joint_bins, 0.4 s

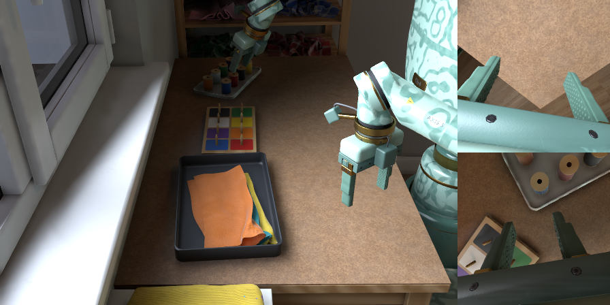R joints 99 53 -133 100 -144 69 -83, 486 -400 123, 28 -34 -90, -77 -63 -1, 46. L joints 29 46 -42 120 98 -129 31, 359 243 127, -1 1 -100, -92 -40 0, 80. Torso joints 394. Base. Camera 717 961 715, -12 -83 -54, -99 16 -3

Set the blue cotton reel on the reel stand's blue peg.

128 128 128 129 128 129 128 108 127 128 129 128 128 129 127 185 128 125 84 136
